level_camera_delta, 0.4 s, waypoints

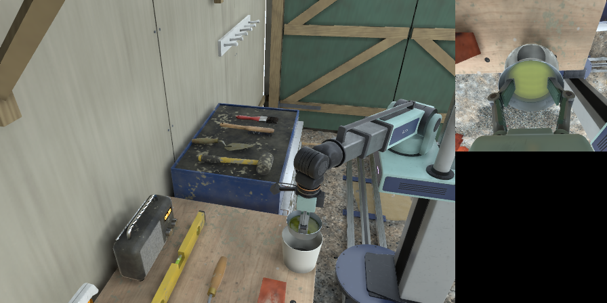R 205 742 756, 0 100 0, 27 0 96, 67. Camera 898, -2 53 85, 100 3 0

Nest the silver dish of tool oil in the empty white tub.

R499538501500500500501
